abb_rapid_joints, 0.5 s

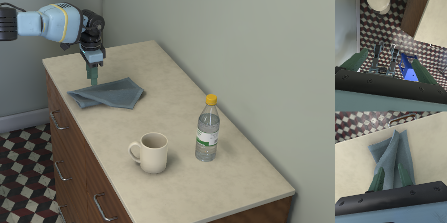R joints 1 114 21 102 108 -74 21, 468 -475 80, 0 1 -100, 2 100 1, 35. L joints 153 14 -81 103 -57 98 -86, 366 -1 277, 0 0 -100, 0 -100 0, 110. Torso joints 321. Camera -37 -2034 1068, 38 73 -56, 90 -43 5
T_ROB_R: MoveAbsJ [1.2,113.9,21.2,101.8,108.2,-74.0,21.1], vmax, fine, tool0;
T_ROB_R: g_MoveTo 34.7;
T_ROB_L: MoveAbsJ [153.2,13.7,-81.0,102.8,-57.2,98.0,-86.2], vmax, fine, tool0;
T_ROB_L: g_MoveTo 110.0;
Set_torso [321.5];

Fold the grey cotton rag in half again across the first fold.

T_ROB_R: MoveAbsJ [-18.7,125.4,28.1,69.7,121.2,-72.3,18.2], vmax, fine, tool0;
T_ROB_L: MoveAbsJ [153.2,13.7,-81.0,102.7,-57.2,98.0,-86.2], vmax, fine, tool0;
